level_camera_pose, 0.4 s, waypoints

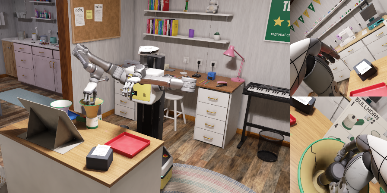R -356 698 1799, 1 100 0, -42 1 -91, 47, tips 13 18 133, 26 82 135, 6 80 134, -11 46 62. L -93 582 1652, -15 87 -48, 26 50 83, 93, tips 10 3 134, 25 -106 136, 7 -105 135, -11 -107 131. Base. Camera 881, 1 33 94, 100 -3 0
R411674700501600500458501409047t500500500i500500500m500500500r500500500 L477646663485587452526550583093t500500500i500500500m500500500r500500500 B500500500

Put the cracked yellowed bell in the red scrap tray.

R411674699500600501403500476049t500499501i500502500m500502500r500498509 Lr500499500
